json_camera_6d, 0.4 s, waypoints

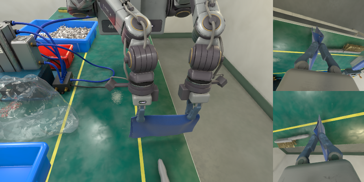R 11 74 480, -1 85 53, -9 -53 85, 2. L 164 69 492, -1 85 53, 8 53 -85, 2. Base. Camera 494, 2 -75 -66
{"right": {"position": [0.011, 0.074, 0.480], "rotation": [-0.996, 0.035, -0.079, -0.086, -0.526, 0.846], "gripper": 0.002}, "left": {"position": [0.164, 0.069, 0.492], "rotation": [0.996, -0.034, 0.078, 0.084, 0.526, -0.846], "gripper": 0.002}, "base": [0.000, 0.000, 0.000]}

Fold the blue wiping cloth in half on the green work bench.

{"right": {"position": [0.016, 0.074, 0.482], "rotation": [-0.997, 0.032, -0.071, -0.077, -0.518, 0.852], "gripper": 0.004}, "left": {"position": [0.168, 0.069, 0.493], "rotation": [0.997, -0.033, 0.071, 0.078, 0.519, -0.851], "gripper": 0.005}, "base": [0.000, 0.000, 0.000]}
